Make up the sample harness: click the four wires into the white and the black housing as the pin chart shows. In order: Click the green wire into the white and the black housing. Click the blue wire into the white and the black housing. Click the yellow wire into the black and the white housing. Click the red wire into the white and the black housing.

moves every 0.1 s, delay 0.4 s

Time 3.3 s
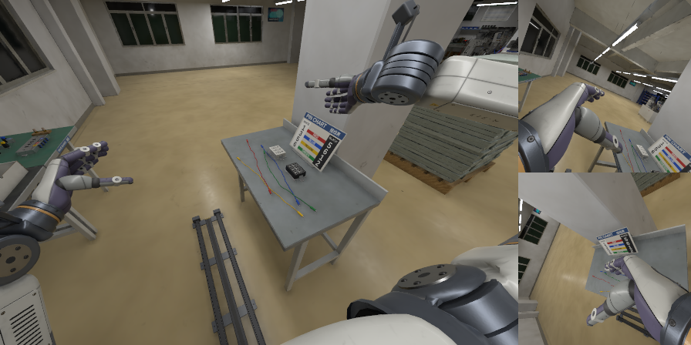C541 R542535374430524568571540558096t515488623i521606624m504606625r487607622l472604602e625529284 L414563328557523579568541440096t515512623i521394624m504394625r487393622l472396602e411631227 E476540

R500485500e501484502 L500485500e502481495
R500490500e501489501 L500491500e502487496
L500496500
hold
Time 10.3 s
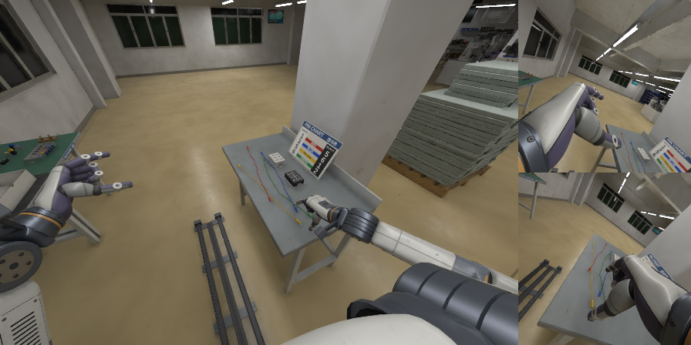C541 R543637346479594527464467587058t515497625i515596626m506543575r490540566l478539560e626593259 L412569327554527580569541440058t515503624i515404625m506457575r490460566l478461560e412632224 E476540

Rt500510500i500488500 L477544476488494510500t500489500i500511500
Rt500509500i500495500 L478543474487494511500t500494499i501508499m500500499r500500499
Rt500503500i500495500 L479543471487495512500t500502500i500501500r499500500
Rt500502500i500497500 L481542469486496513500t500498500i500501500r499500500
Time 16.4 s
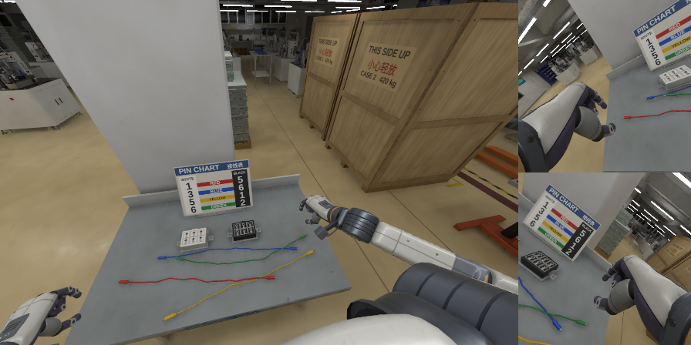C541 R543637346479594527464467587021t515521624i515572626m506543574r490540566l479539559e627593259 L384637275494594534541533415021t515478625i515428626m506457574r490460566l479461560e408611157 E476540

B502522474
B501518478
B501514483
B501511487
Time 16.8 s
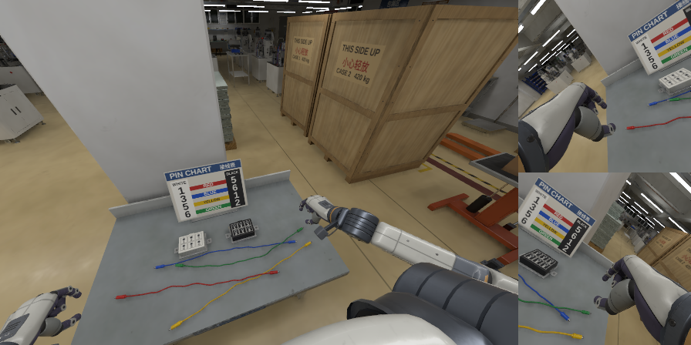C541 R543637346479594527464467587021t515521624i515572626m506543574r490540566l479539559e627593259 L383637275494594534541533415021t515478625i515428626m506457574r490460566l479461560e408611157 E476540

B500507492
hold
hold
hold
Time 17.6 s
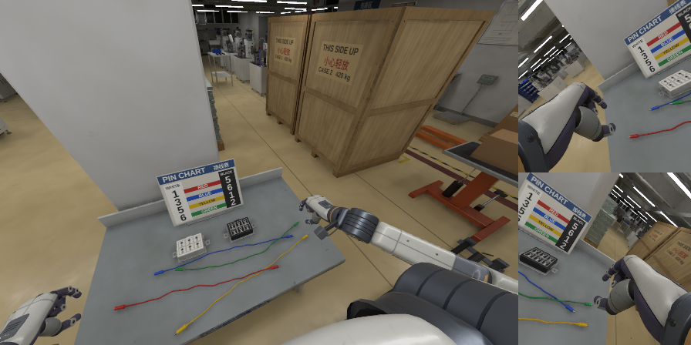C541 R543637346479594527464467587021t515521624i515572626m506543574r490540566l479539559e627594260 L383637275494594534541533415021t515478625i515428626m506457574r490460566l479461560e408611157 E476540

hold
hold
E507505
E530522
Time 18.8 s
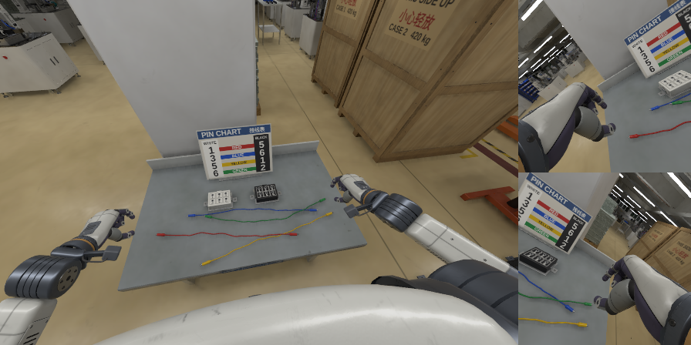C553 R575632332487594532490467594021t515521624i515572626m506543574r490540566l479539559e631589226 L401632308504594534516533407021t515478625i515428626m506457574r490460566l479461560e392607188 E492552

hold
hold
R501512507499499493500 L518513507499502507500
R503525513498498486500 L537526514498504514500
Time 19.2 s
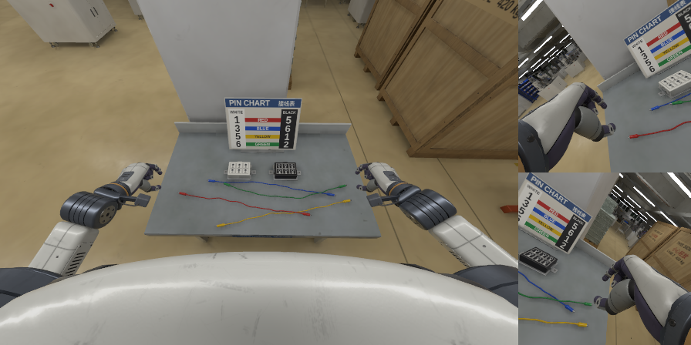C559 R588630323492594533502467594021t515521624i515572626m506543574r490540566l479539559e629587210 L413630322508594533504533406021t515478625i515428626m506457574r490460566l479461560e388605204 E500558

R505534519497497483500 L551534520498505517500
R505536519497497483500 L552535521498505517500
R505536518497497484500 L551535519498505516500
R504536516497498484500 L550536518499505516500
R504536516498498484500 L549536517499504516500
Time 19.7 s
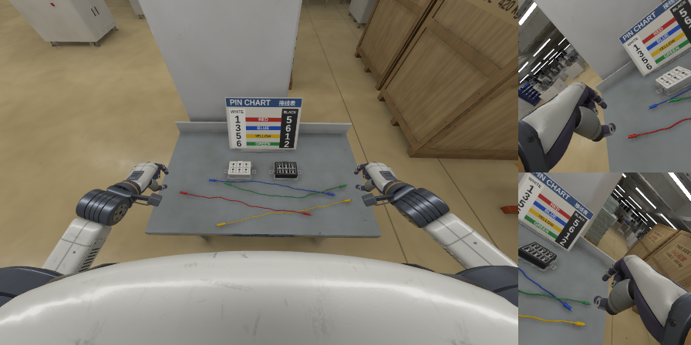C559 R589634325499595532499468595021t515521624i515572626m506543574r490540566l479539559e629589214 L419635324501595532499532405021t515478625i515428626m506457574r490460566l479461560e392610209 E500558

R503537517498498485500 L548537518499504516500
R504539517497497484500 L548538518498505517500
R504540516497497483500 L548540518498506517500
R503541515497497481500 L545541516498506518500e530509531
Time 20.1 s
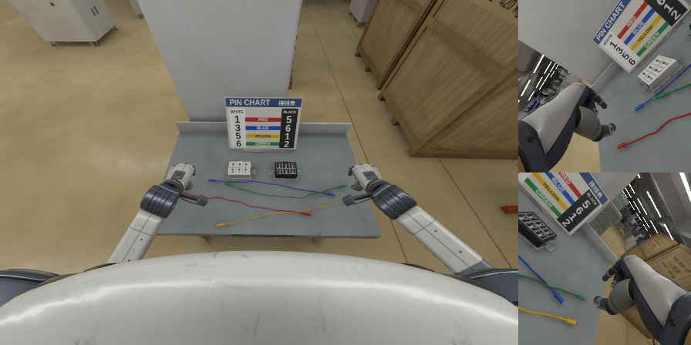C559 R591648332519594529489473596021t515521624i515572626m506543574r490540566l479539559e625599222 L437648331483594530486528405021t515478625i515428626m506457574r490460566l479461560e407624220 E500558

R502541513497497481500 L540541514498506519500e518504537
R501538510497497482500 L530538511498505519500e505500539
R499533507498497484500 L521534507498505517500e501497536
R499521504499498489500 L510522503499503510500e498497523
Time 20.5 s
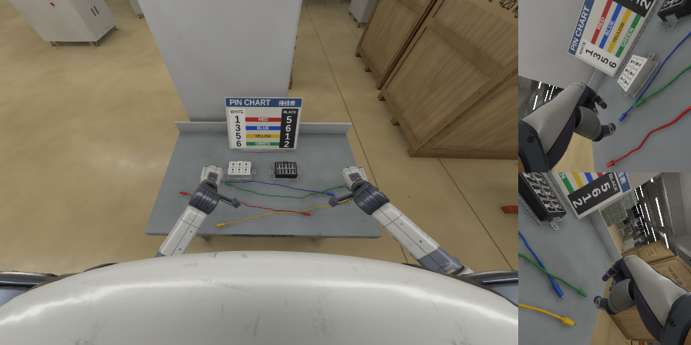C559 R593663338537589526481480596021t515521624i515572626m506543574r490540566l479539559e617609229 L455663338464589529475521405021t515478625i515428626m506457574r490460566l479461560e425632229 E500558

R499509501 L503509501500502504500
hold
hold
hold
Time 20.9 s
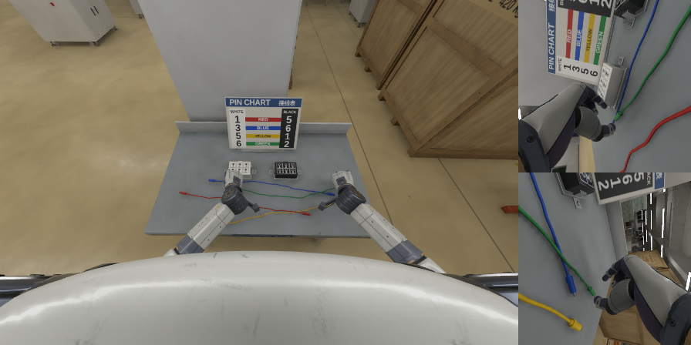C559 R595677342556579525473489596021t515521624i515572626m506543574r490540566l479539559e608617234 L467677343446578530465511407021t515478625i515428626m506457574r490460566l479461560e430633243 E500558

R500502500500501498500t500511500i500489500 L501503501501498503500t500493500i501511500
R500504500501502495500t501513497i502487497m500500499r500500499l500500499 L502506501502497505500
R499506500502503493500t500503500i500495500m500501500r500500501l500500501 L503508501502496507500t500493500i500507500
R499506500502503492500t500502500i500497500r500500501 L502507501502496507500t500494500i500504500
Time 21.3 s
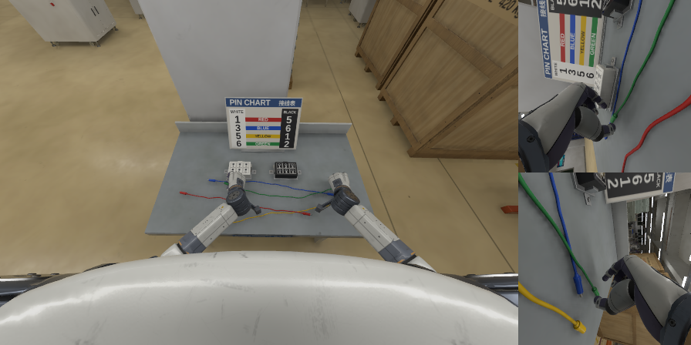C559 R594679342560576525472490595021t515521624i515572626m506543574r490540566l479539559e606619235 L467679343443576531463510408021t515478625i515428626m506457574r490460566l479461560e429632246 E500558

R499506500502502493500t499499501m500500501r500500501l500500501 L502506501502497506500t500495498i500506498
R499506501502502495500t500502501i500497500 L502506501502497505500t501481494i503520493m500500497r500500498l500500498
R500505500501501497500t500502500r500500499 L501505501t500499500i499500500m500499500r500500501l500501500
R500503500t502521493i503479492m500500498r500500498l500500498 L500504501501499502500i499494502m500500501r500500501l500500501
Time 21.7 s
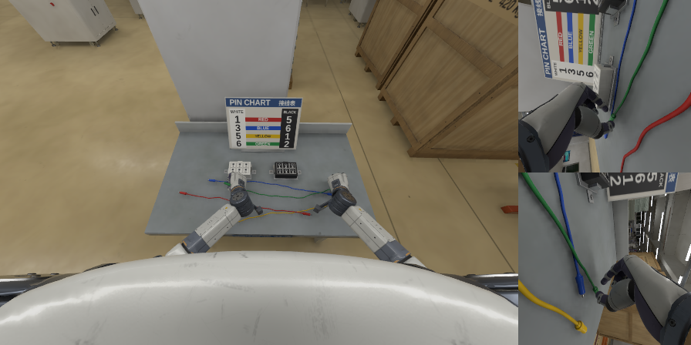C559 R595680342564573525473491596006t515532623i516561624m506543574r490540566l479539559e603621235 L468681344438572531465509407010t515472625i516438626m506457574r490460566l479461560e433633246 E500558

R500504500t500502500i500499500m500500499r500500499l500500499 L500504500m500500502r500500501l500500501
R500506500t501515495i502487495m500500498r500500498l500500498 L500505500
R500507500t499493503i498509503m500500501r500500501l501500501 L500506500
R500506500 L500506500
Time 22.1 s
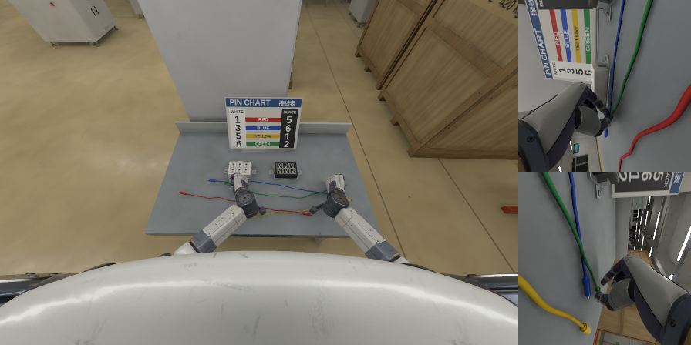C559 R594682342570567525475490596007t515531624i516561625m506543575r490540567l479539560e599623236 L468683344432567530468509406000t516461622i517448623m506456573r490460565l479461559e437633248 E500558

Ri499510503 L500505500
R500503500i499508502
Rt501497500 Lt504501500
Ri499505501
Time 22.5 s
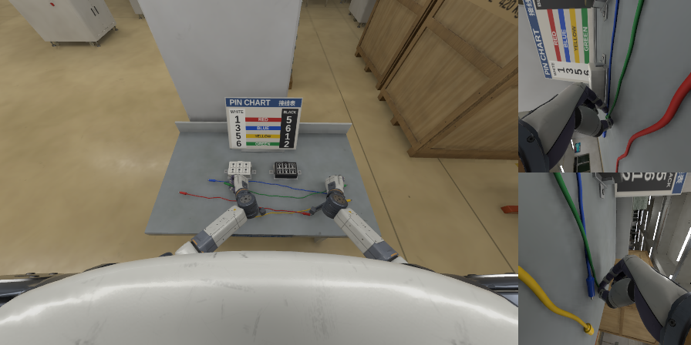C559 R595684342570567525475490596000t515540622i517553623m506543573r490540565l478539558e598624236 L468684344432567530468510406004t514467624i516439626m506456575r490460566l479461560e437633248 E500558

Rt502497500 Lt505501501
Lt506501501
Rt502503501i501495500 Lt504496501i501505500
Ri501493500 L499504500t503495500
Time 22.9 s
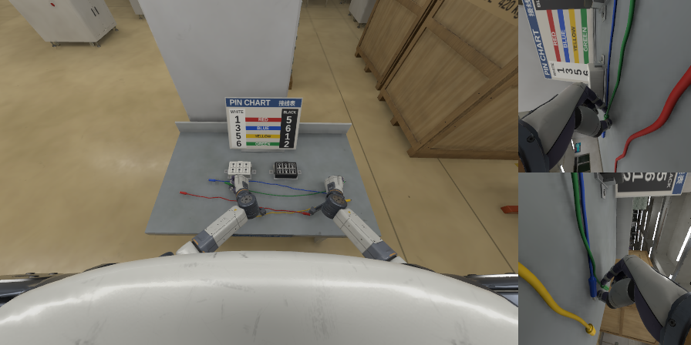C559 R594685343570567525475490596003t514534624i515561626m506544574r490540566l479539560e598624236 L468685344432566530468510406004t512467624i516439626m506456575r490460566l479461560e438633249 E500558

Rt502504500i501493499 Lt503494500i501506500
Rt501506500i501492499 Lt503493500i501507500
Rt501506500i501492499 Li501507499
Lt502495500i501508498
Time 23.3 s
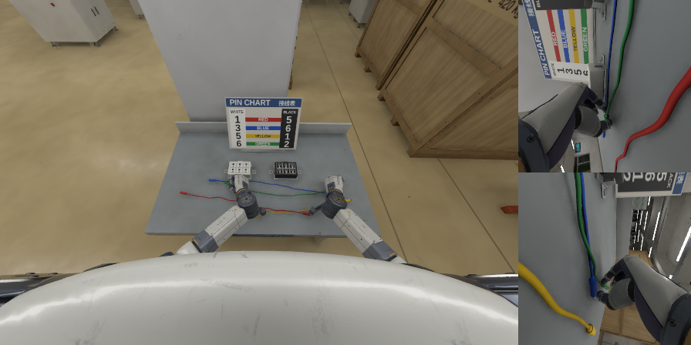C559 R594685343570567525475490596005t514534624i515563626m506544574r490540566l479539560e598624236 L468685344432566530468510406004t512467624i516440626m506456575r490460566l479461560e438633249 E500558

Rt501506500i501493499 Lt502493500i501509498
Rt501506500i501492498 L498504500
Lt503495499i501505499
Rt501504498i501493498 Lt503492497i502513496m500500498r500500499l500500499
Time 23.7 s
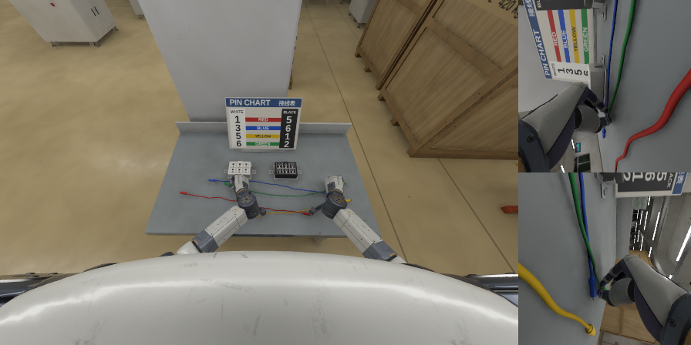C559 R594684343570567525475490596000t514538625i516557626m506544574r490540566l479539560e598624236 L468685344432566530468510406000t513462625i516444627m506456575r490460566l479461560e438633249 E500558

Rt501510497i502488496m500500497r500500497l500500498 Lt503489496i502515495m500500497r500500497l501500497
Rl500500497 Lt503488497m500500497
Rm500500497r500500497 Lm500500497r500500497
Rt501509497m500500497r500500497l500500497 Lm500500497r500500497l500500497
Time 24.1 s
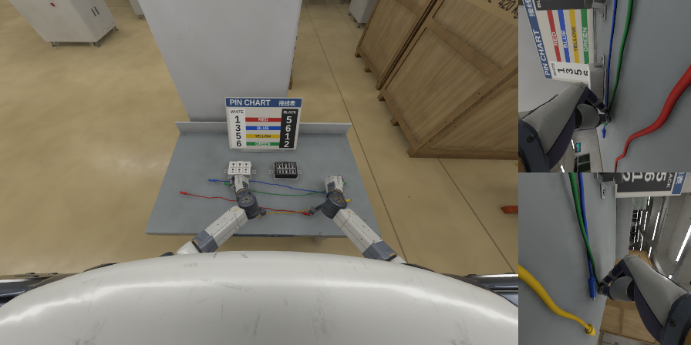C559 R594684343570567525475490596000t515542626i516554626m506544574r490540566l479539560e598624237 L468685344432566530468510406000t512459626i516443627m506456575r490460566l479461560e438633249 E500558

Rm500500497r500500497 Lm500500497
Rm500500497r500500497l501501498 Lm500500497r500500497
Rm500500497r500501498l501501498 Lm500500497r500499498l500499498
Rm500500497r500501498l500501498
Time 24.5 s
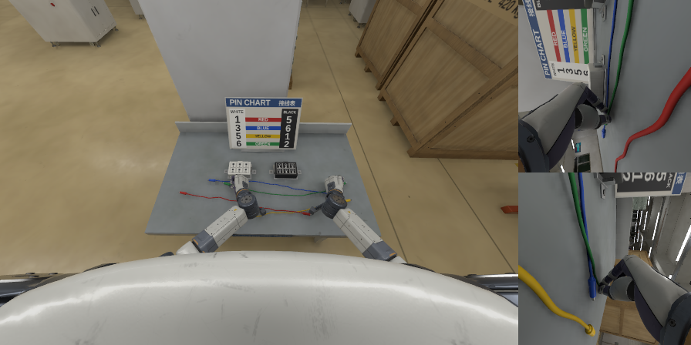C559 R594684343570567525475490596000t514543625i516554626m506544571r490540563l479539557e598624236 L468685344432566530468510406000t512459625i516443627m506456571r490460563l479461557e438633249 E500558

Lm500499498r500499499
Rr500501499
Rm500501499r500501499 Lr500499499l500499499
hold
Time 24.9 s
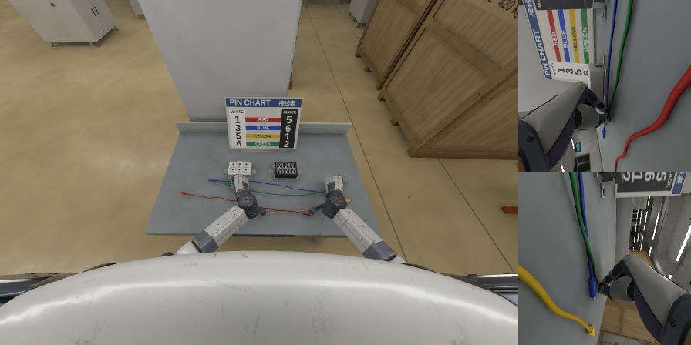C559 R594684343570567525475490596000t514543625i516554626m506544568r490540561l479540555e598624236 L468685344432566530468510406000t512458626i516443627m506456568r490460560l479461555e438633249 E500558

hold
hold
hold
hold
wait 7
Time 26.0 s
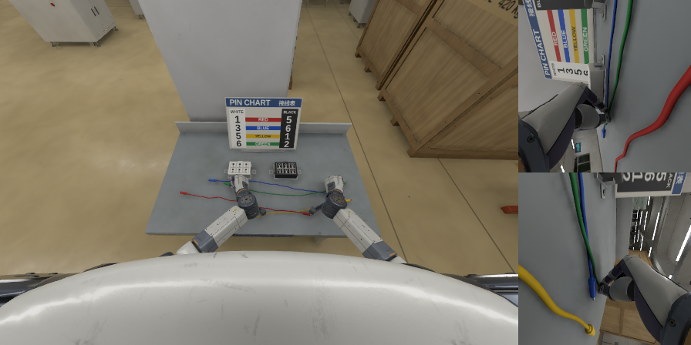C559 R594684343570567525475490596000t514543625i516554626m506545565r490542558l478541553e598624236 L468685344432566530468510406000t512458626i516443627m506455566r490458559l478459552e438633249 E500558

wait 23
R501501500 L499501500
R500496499 L499496500
R500491499 L499491500
R499486499e508496500 L501486500t503491497i502514496
R499487499 L501487499t503492497i502513496m500501501l501500501
Lr500500501l501501502
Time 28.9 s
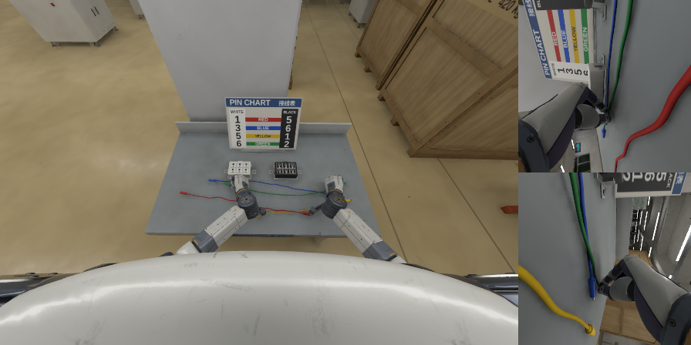C559 R594684343570567525475490596000t514543625i516554626m506545565r490542558l478541553e598624236 L468685344432566530468510406000t512458625i516443627m506455566r490458559l478459552e438633249 E500558

Lm500501502
hold
Rt501502499i501495499m500499503r500500502l500500501 Lr499500501
Ri501496499m500499505r500499503l500499503 L501500500
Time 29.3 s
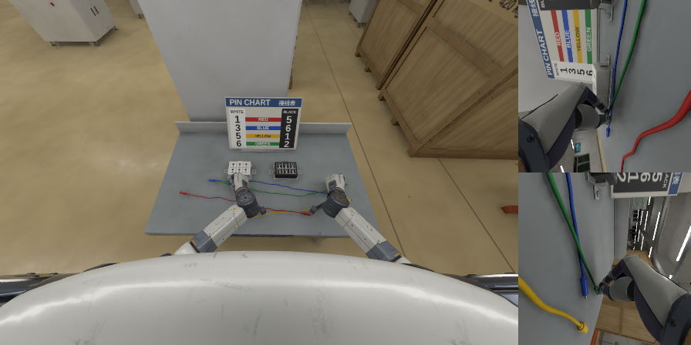C559 R594680342570567525475490596000t514543625i516553626m506545565r490542558l478541553e600623236 L468681344432567530468509406000t513460626i516445627m506455566r490458559l478459553e437633248 E500558

Rt501502498m500499505r500499504l501499504
Rm500500504r500499503
Rt501504498
Rt501505498i501495498m500500501
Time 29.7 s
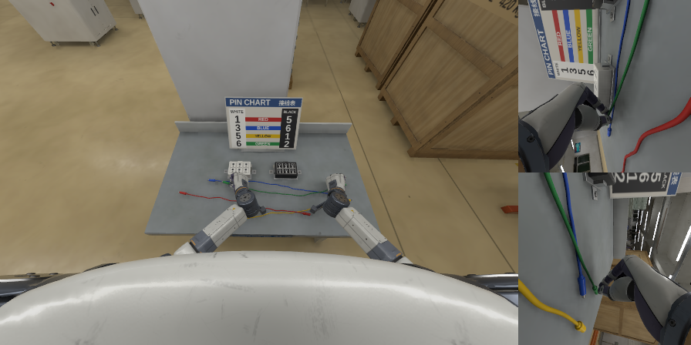C559 R594679342570567525475490596000t514543625i516553626m506544566r490542559l478541553e600623235 L468680344432567530468509406000t513461626i516446626m506456568r490458560l479460554e437633247 E500558

Rt501506498i501495498m500500499r499501499l500500499
Rm500500498
Rt500502499i500499499
R500499500t500491500i499509501m500500501r500500502l500500501
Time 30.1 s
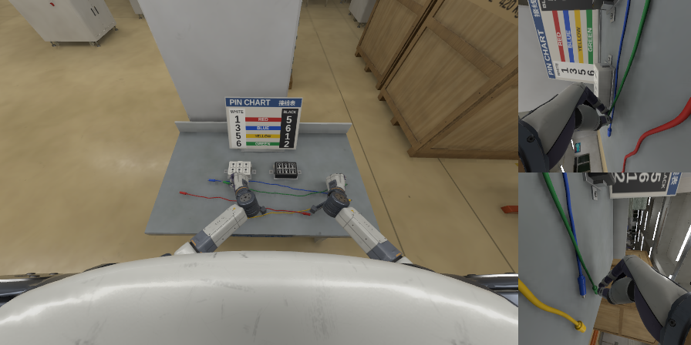C559 R594679342570567525475490596000t515541624i517552626m506544571r491540563l479539557e600623235 L468680344432567530468509406000t513461626i516446626m506456568r490459560l479460554e437633247 E500558

Rt500481500i498519501m500500504r500499503l500500502
Rt500480500i498519500
Rr500500502l500500502
Rt500494500m500500501
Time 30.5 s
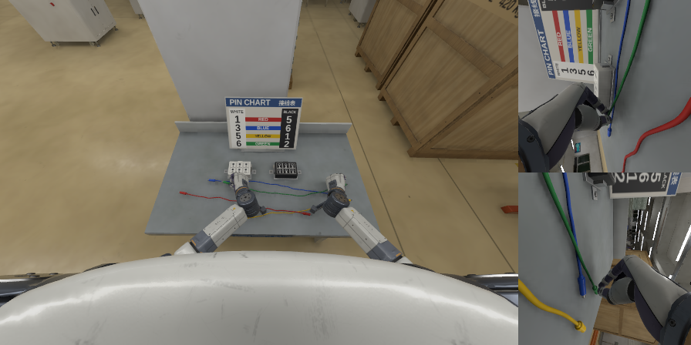C559 R594679342570567525475490596000t515541624i517553626m506544570r490541562l479540556e600623235 L468680344432567530468509406000t513461626i516446626m506456568r490459560l479460554e437633248 E500558

Rr500500501
hold
hold
Rt500501500
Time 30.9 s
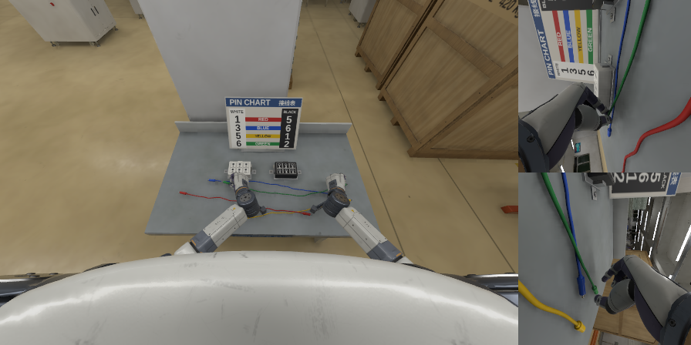C559 R594679342570567525475490596020t515522624i515571626m507544574r490540565l478540558e600623235 L468680344432567530468509406000t513461626i516446626m506456568r490459560l479460554e437633248 E500558

Ri500499500
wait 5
R501499501499500505500
R503498501497499512500
R503497501497498513500
hold
hold
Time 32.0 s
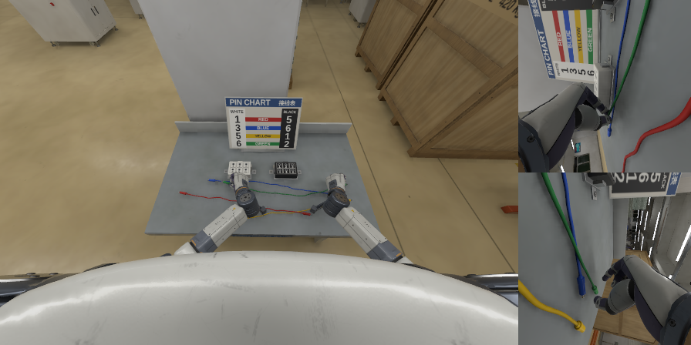C559 R594679342570567525475490596022t515521624i515572626m507544574r490540566l478540559e600623235 L468680344432567530468509406000t513461626i516446626m506456568r490459560l479460554e437633247 E500558

R500500500
hold
hold
R500505501501501495500t500502500i500497500
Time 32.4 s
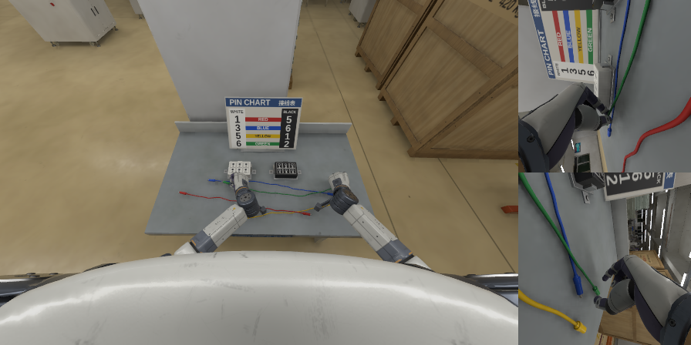C559 R594679342560576524475490596022t515521624i515572626m507544574r490540566l478540559e604620235 L468680344432567530468509406000t513461626i516446626m506456568r490459560l479460554e437633248 E500558

R500510502502501490500t500505500i500494500
R499513502502501489500
R499512501502500492500t500504500i500494500
R500509501501500496500t500504500i500494500
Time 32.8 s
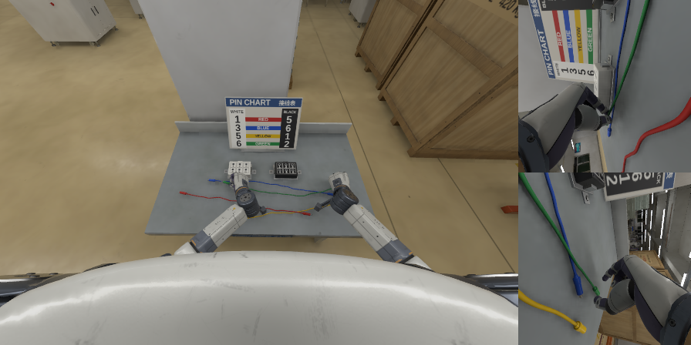C559 R595679342561576524475490596022t515521624i515572626m507544574r490540566l478540559e605620235 L468680344432567530468509406000t513461626i516446626m506456568r490459560l479460554e437633247 E500558

R500506500t500504500i500494500
R500504500t500504500i501494500
Rt500504500i501494500
R500504500t501504500i501494500
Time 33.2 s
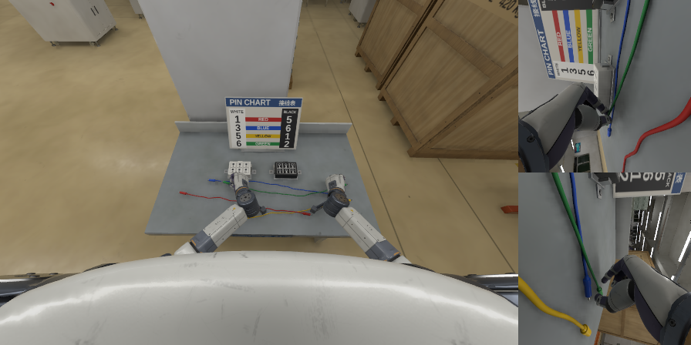C559 R595683343569568525475491596014t515526624i515566626m507544574r490540566l478540559e599623236 L469680344432567530468509406000t513461626i516446626m506456568r490459560l479460554e437633247 E500558

Rt502505500i501494500
Rt502505500i500494499
R501503500500500500500t503505500i501493499
Rt502505500i501493498
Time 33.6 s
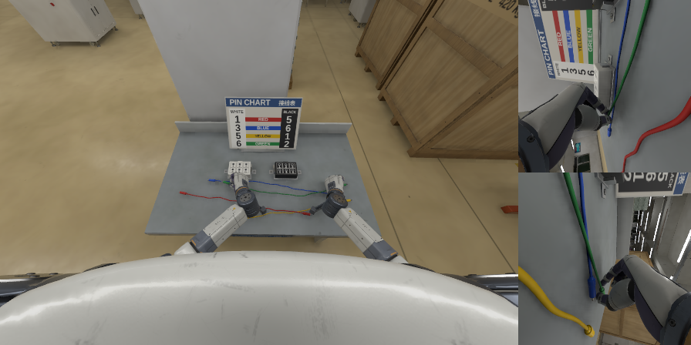C559 R595684343570567525474491596006t513530624i516558626m507544574r490540566l478540559e598624236 L468680344432567530468510406000t513461626i516446626m506456568r490459560l479460554e437633248 E500558

Rt502506500
Rt502506500i501494498
Rt502507500i501495499
Rt502508500
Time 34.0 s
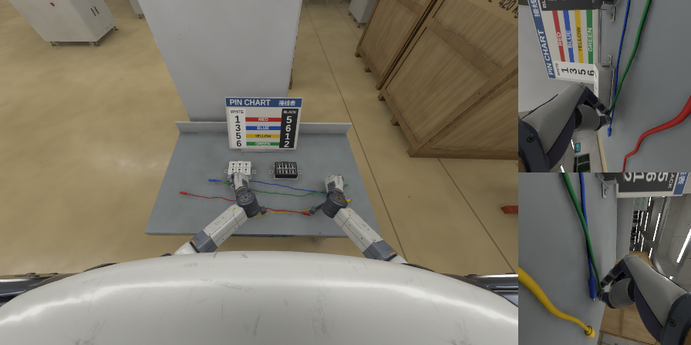C559 R595684343570567525474491596000t513535624i516553626m507544574r490540566l478540559e598624237 L468680344432567530468510406000t513461626i516446626m506456568r490459560l479460554e437633248 E500558

Rt502506499i500497499
R500498500t503509497i501491497m500500499r500500499l501500499
R500493500t503510496i502489496m500500497r500500497l501500497
R500487500
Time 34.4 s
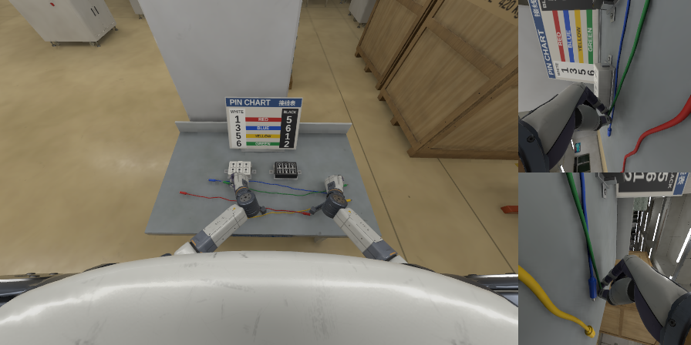C559 R595684343570567525474491596000t513538625i516553626m507544574r490540566l478540559e598624237 L469680344432567530468510406000t513461626i516446626m506456568r490459560l479460554e437633248 E500558

R499485500t502508498i501492498m500500497r500500497
R498489499m500500497r500500497l500500498
Rm500500497r500501498l500501498
hold
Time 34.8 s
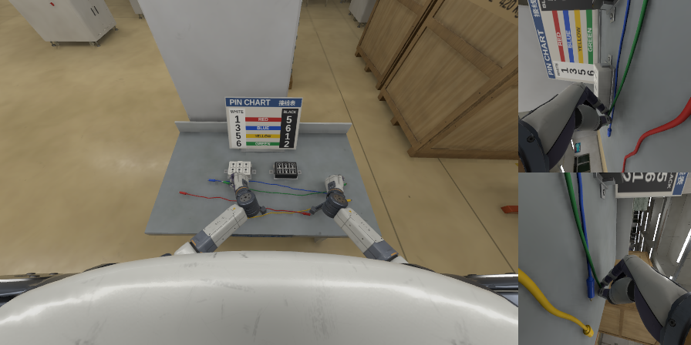C559 R595683343570567525474491596000t513539625i516553626m507544572r490540564l479540558e598624236 L468680344432567530468509406000t513461626i516446626m506456568r490459560l479460554e437633247 E500558

R501500501r500501499
hold
hold
hold
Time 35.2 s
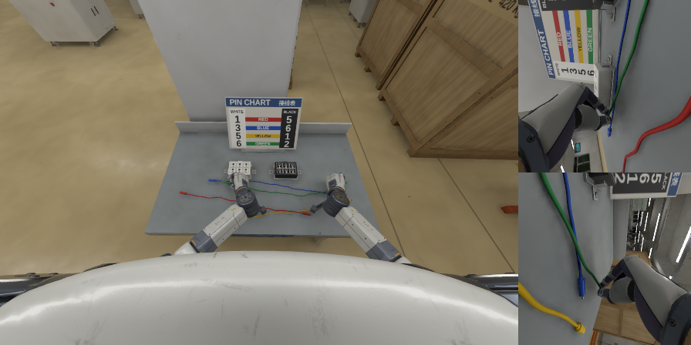C559 R594680343570567525474491596000t513539625i516553626m507544569r490541561l479540555e600623236 L468680344432567530468510406000t513461626i516446626m506456568r490459560l479460554e437633248 E500558

Rt502508498i501493498
Rt502501499i500500499m500500502r500500502l500499501
Rt502490499i499512500m500500504r500499503l501498503
Rt502484499i499519500m500500506r500498504l500499504
Rt502484499i499520499r500499503l500499504
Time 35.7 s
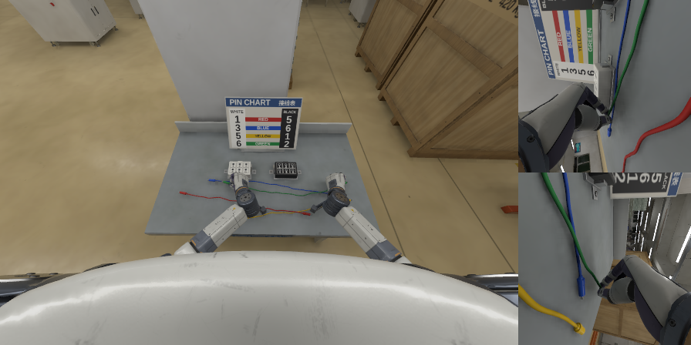C559 R594680343570567525474491596000t513539625i516553626m507544568r490541560l479541555e600623236 L468680344432567530468509406000t513461626i516446626m506456568r490459560l479460554e437633248 E500558

Rt500490500i499512499r500500502l500500502
Rt500496500
Rr500501501
hold
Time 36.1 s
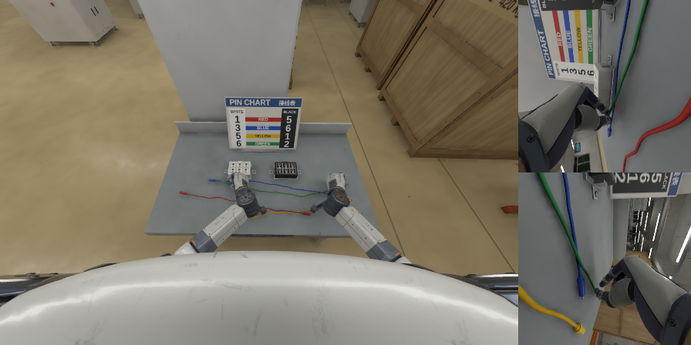C559 R594680343570567525474491596006t515531625i516560626m507544572r490540563l479539557e600623236 L468680344432567530468509406000t513461626i516446626m506456568r490459560l479460554e437633247 E500558

Rr500500501
hold
hold
R500499500
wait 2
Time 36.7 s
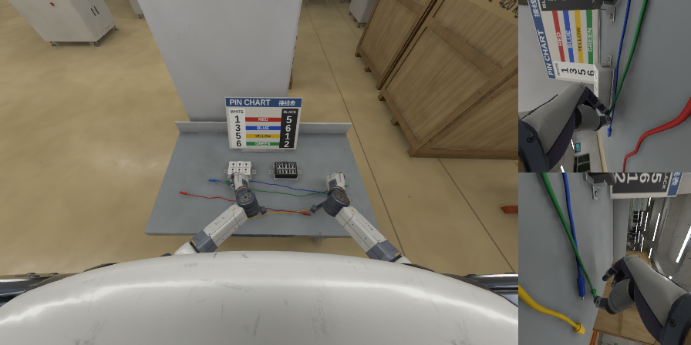C559 R594680343570567525474491596022t515521625i515572625m507544574r490540566l479539559e600623236 L468680344432567530468509406000t513461626i516446626m506456568r490459560l479460554e437633247 E500558

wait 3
R501500500500500502500
R502499500498499508500
R502497500497498513500
R501497500497499511500
hold
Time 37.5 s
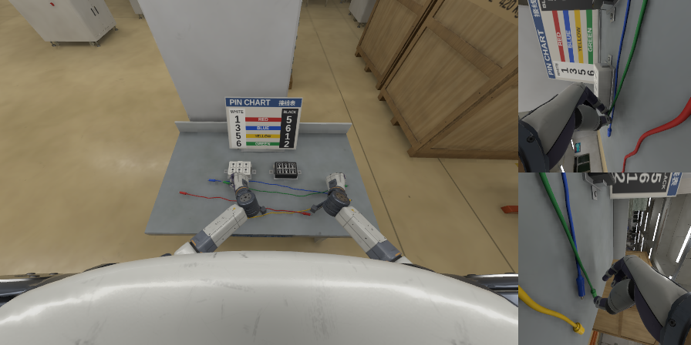C559 R594679343570567525474491596022t515521625i515572625m507544574r490540566l479539559e600623236 L468680344432567530468509406000t513461626i516446626m506456568r490459560l479460554e437633247 E500558

hold
R500500500t500502500i500499500
R500504498502501495500t500506500i500495500
R500509497503502491500
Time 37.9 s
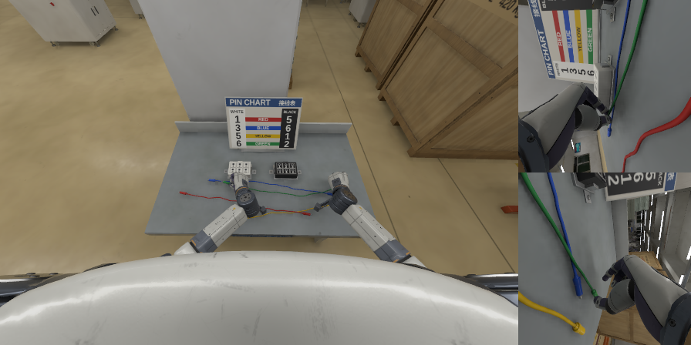C559 R594679343561575524474490596022t515521625i515572625m507544574r490540566l479539559e604620235 L468680344432567530468509406000t513461626i516446626m506456568r490459560l479460554e437633248 E500558

R499513496503503489500t500505500i500495500
R499512498502503492500t500505500i500495500
R499509499501501495500t500505500i500495500
R500505500t500505500i500495500
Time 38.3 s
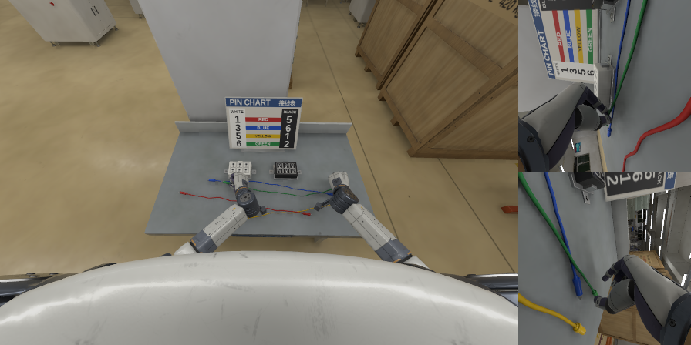C559 R594679343561576524474491596021t515522625i515572625m507544574r490540566l479539559e604621235 L468680344432567530468509406000t513461626i516446626m506456568r490459560l479460554e437633247 E500558

R500503500t500505500i501495500
R500503500t500505500i501495500
R499503500t500505500i501495500
R500503500t501505500i500495500
